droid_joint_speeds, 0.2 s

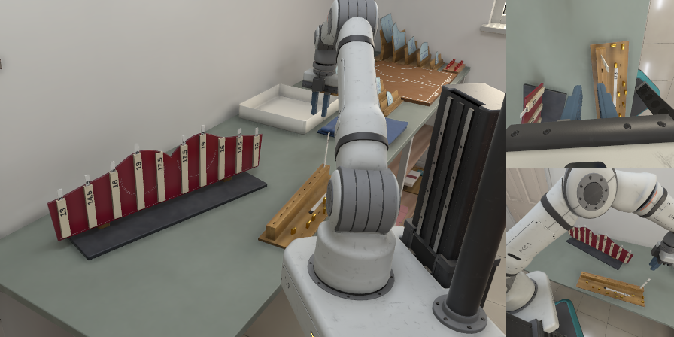R joints 106 47 67 1 67 -153, -124 -645 234, 1 0 -100, -73 68 -1, 22. Torso joints 532. Base. Camera 461 682 768, -25 -85 -46, -97 26 4

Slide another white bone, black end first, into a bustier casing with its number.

[0.08, 0.04, -0.06, 0.00, -0.02, -0.13, 0.80, 0.000, 0.000, 0.000, 0.00]
